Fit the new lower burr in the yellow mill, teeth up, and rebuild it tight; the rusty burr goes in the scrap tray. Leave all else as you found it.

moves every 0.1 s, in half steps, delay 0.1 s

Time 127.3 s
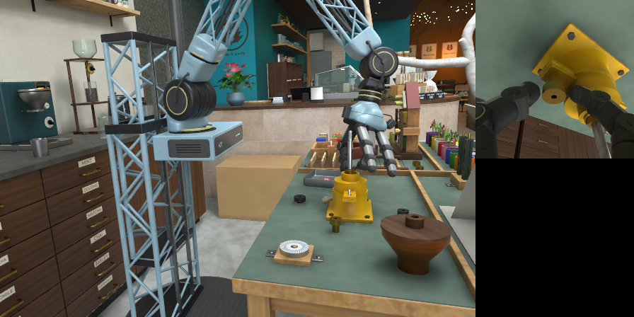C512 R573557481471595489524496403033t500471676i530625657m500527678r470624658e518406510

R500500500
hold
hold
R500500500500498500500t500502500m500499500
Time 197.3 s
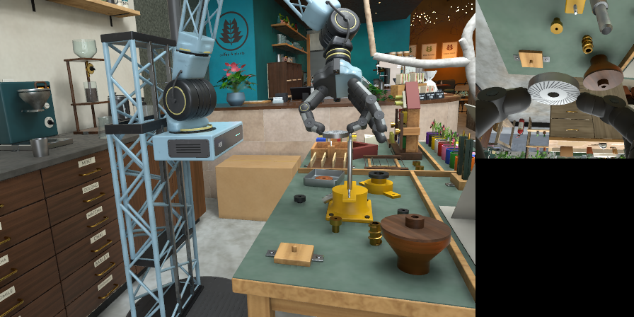C512 R555527451484585449595500469047t500463660i530599675m500533661r470595675e490390524

R558492571
R541506549
R522508525
hold
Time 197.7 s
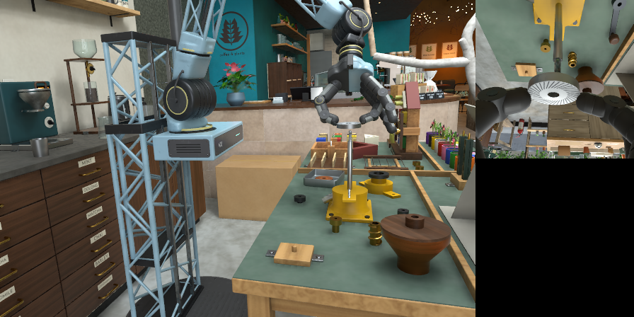C512 R567526465483585449595500469047t500463660i530599675m500533661r470595675e495391526

hold
hold
R502502500
R502506502
R502524502
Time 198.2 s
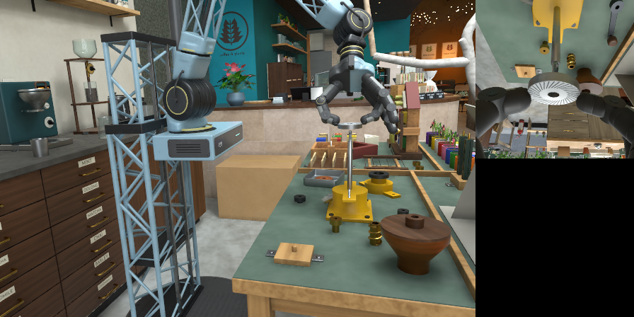C512 R567526465483585450595500469047t500463660i530599675m500533661r470595675e495391526

R500540500
R500544500
R500542500
R498554502
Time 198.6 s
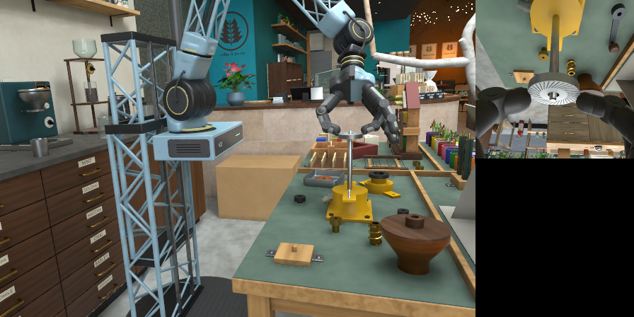C512 R567534465483585450595500469047t500463660i530599675m500533661r470595675e501394523

R500570500
R500582500
R500586500e558534470
R498584500e558538470
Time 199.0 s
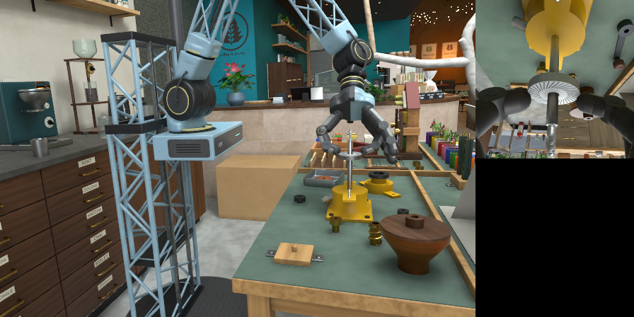C512 R567547465483585450595500468047t500463660i530599675m500533661r470595675e509398520

R500580500
R500560502
R500538502
R498514500
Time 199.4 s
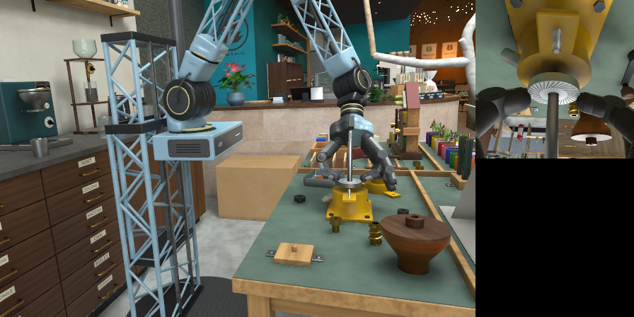C512 R567565465483585450595500468047t500463660i530599675m500533661r470595675e522406514

hold
R500500500
hold
Rt500517493m500475488
Rt500506498m500491497
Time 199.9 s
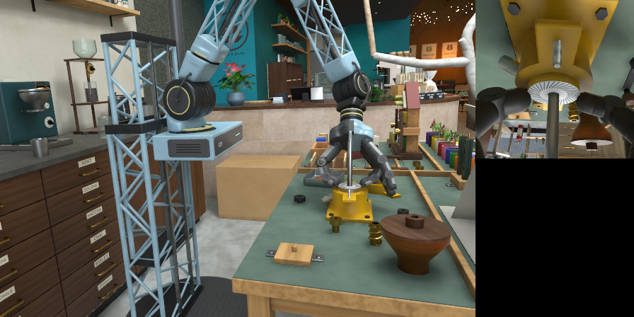C512 R567566465483585450595500469047t500462660i530599675m500533661r470595675e523407514

Rt500500501m500500501
Rt500499501m500501500
hold
Rt500499502m500502500
Rt500497504i500502499m500503501r500502499
hold
R500498500
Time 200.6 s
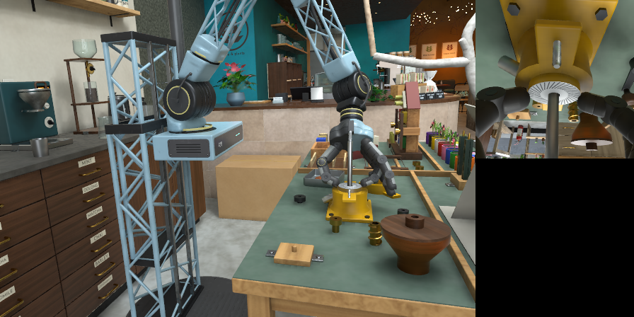C512 R567566465483585450595500469052t500460663i530599675m500535661r470596675e523407514

R500486500
R500472498
R500460500t500501498i500511493m500501502r500512494
R500458500t500502497i500517488r500519489
